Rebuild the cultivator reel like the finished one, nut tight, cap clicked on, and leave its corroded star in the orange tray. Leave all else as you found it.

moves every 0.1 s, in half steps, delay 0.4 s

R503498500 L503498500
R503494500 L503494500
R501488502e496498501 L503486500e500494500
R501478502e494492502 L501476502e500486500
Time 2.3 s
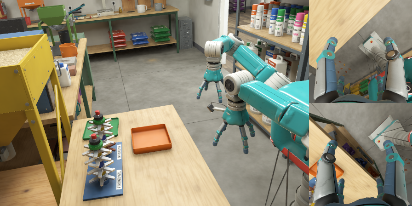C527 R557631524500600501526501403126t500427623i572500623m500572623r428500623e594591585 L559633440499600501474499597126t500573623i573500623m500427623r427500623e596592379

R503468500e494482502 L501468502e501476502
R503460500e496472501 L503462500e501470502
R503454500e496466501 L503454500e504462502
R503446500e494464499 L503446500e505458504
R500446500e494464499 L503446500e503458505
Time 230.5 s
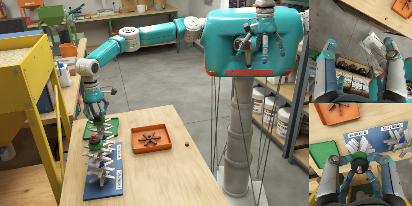C527 R429631491500600500432500427046t500470623i529500623m500530623r470500623e466565553 L587569474499600500402499518126t500573623i573500623m500427623r427500623e657532484

R501498502500394500500
R501498502500394503500e500496500 Le500500500
R501498502500392503500
R500494503498392501500
R500498503500392500500
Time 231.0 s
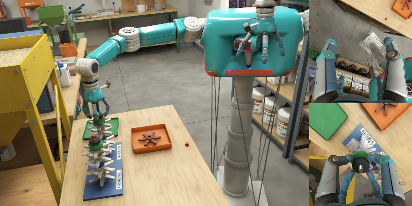C527 R429631492500600500524500403046t500470623i529500623m500530623r470500623e465566554 L587569474499600500402499518126t500573623i573500623m500427623r427500623e657532484

R500498500500394500500
R503498500500394500500
R501496502500394503500
R500496503500392503500e500496503
R500496503498396501500
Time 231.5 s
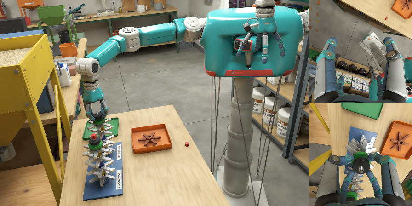C527 R429630492500600500594500467046t500470623i529500623m500530623r470500623e465566554 L587569474499600500402499518126t500573623i573500623m500427623r427500623e657532484

R500496503500414500500
R501498502500436500500
R501498502500466500500
R500498503500488500500
hold
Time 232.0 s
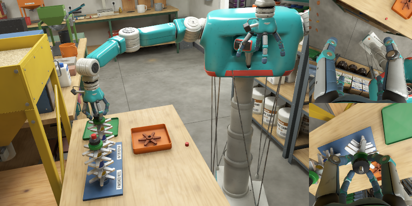C527 R429630491500600500580500560046t500470623i529500623m500530623r470500623e465566554 L587569474499600500402499518126t500573623i573500623m500427623r427500623e657532484

hold
R501498502500506500500t500504500i497500500m500496500r504500500
R501496502500510500500t500505500i496500500r505500500
R501496502500510500500t500505500m500496500r505500500
R500496503498508501500t500505500i496500500m500495500r505500500
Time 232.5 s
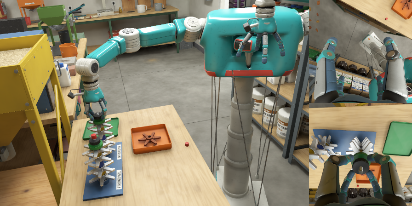C527 R429631492500600500558500581046t500470623i529500623m500530623r470500623e465567554 L587569474499600500402499518126t500573623i573500623m500427623r427500623e657532484

R500498503498510501500t500505500i496500500m500501500r505500500
R498498501500514500500t500503500i496500501m500501500r501500500
R500498500502530499500t500501499i499500500m500498499r503500499
R501498502500550500500t500507497i491500496m500486495r512500495
R501498502500578500500t500512494i484500492m500479491r519500491e500494500
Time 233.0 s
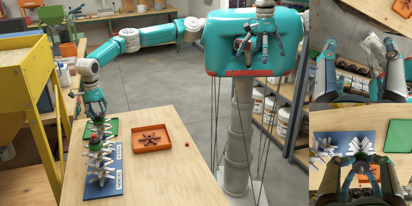C527 R429630492500600500563500577037t500476623i526500623m500526623r475500624e465567554 L587569474499600500402499518126t500573623i573500623m500427623r427500623e657532484

R501496502499598498500i482500492m500480492
R501496502499608498500m500482493r517500493
R501496502500610500500t500510496
R500496500500610500500
R502496499499612498500
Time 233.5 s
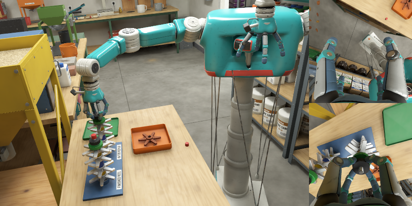C527 R429631492500600500588500547032t500479622i523500623m500525622r478500623e465567554 L587569474499600500402499518126t500573623i573500623m500427623r427500623e657532484

R502496499499612498500t500512495i481501491m500480491r518501492e500494497 Le500502500
R502496499499612498500t500514494i479501490m500478490r520501490
R500496497500610500500t500515492i476501487m501476488r522501488
R500496497499610498500i476501488
R500496497499610498500t500515493r522501489
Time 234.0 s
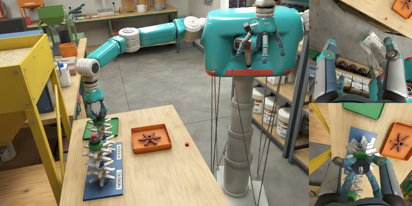C527 R429631492500600500587500450032t500479622i523500622m500524623r478500623e465567554 L587569474499600500402499518126t500573623i573500623m500427623r427500623e657531484

R498496497499610498500i477501488m501476489r522501489
R498496497500612500500e501494494
R498496497500612500500
R498496497499610498500i477501488m501477489r522501489
R496496498497610500500
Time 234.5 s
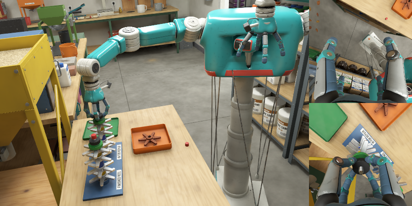C527 R429631492500600500502500400031t500479622i523500622m500524622r478500622e465566554 L587569474499600500402499518126t500573623i573500623m500427623r427500623e657532484

R496496498498612501500t500516492m501477489r522501489
R496496498500612500500m501477489
R494496499499612498500m501477489e499494496
R494496499500612500500m501477489
R496496501500612500500m502477489
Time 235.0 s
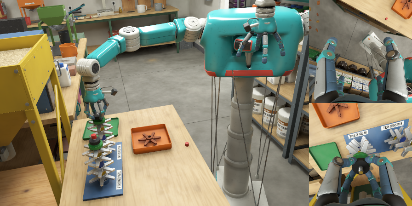C527 R430631492500600501416501446031t500479623i523500622m500523623r478500623e465566554 L587569474499600500402499518126t500573623i573500623m500427623r427500623e657532484

R496496501498610501500m502477489
R496496501498610501500m502477489
R496496501500612500500m502477489
R496496501500612500500m502477489e500494497
R497496502500608500500m502477489
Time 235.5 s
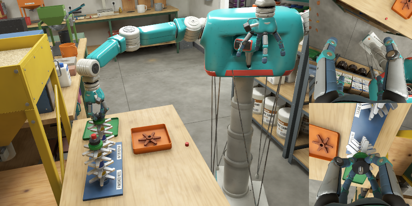C527 R430631492501600501410500544031t500479622i522500622m500523623r478500623e466565553 L587569474499600500402499518126t500573623i573500623m500427623r427500623e657532484

R497496502500588500500m502477488
R497496502500564500500m502477488
R497496502498536501500t500515493m502477488
Rm502476488
Rm502476488
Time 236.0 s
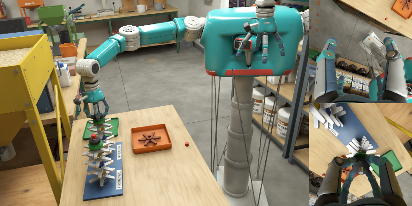C527 R430631491500600500490500600031t500479622i522500622m500524623r478500623e466564553 L587569474499600500402499518126t500573623i573500623m500427623r427500623e657531484

R500496503500500500500m502476488
Rm502476488
Rt500511495i482500491m502482492r517500492
R498496501500496500500t500504499i494500498m501493498r506500498
R498496501500492500500t500499500i501500500m500501500r499500500
R500496503498486501500t500498500i502500500m500502500r498500500
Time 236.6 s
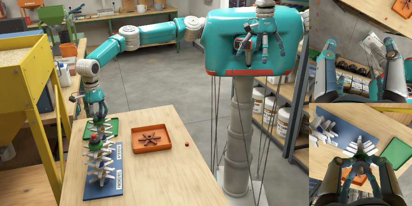C527 R429631491500600500521500598031t500479622i522500622m500524623r478500623e466564553 L587569474499600500402499518126t500573623i573500623m500427623r427500623e657531484

R500496503498476501500t500497500i503500500m500503500r497500500
R500498503500444500500t500496500i504500500m500503500r497500500
R500498503501412502500t500495500m500504500r496500500
R501498502501398502500t500496500i503500500m500502500r496500499e499498498
R501496502500394500500t500497500r498500500
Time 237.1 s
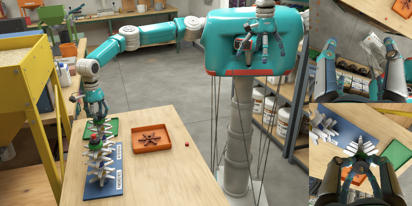C527 R429631491500600500513500599036t500477623i525500623m500526623r475500623e466564553 L587569474499600500402499518126t500573623i573500623m500427623r427500623e657531484

R501496502498392501500
R500498503498392501500
R500498503500394500500
R501498502500394500500
R501498502501394502500e499496498
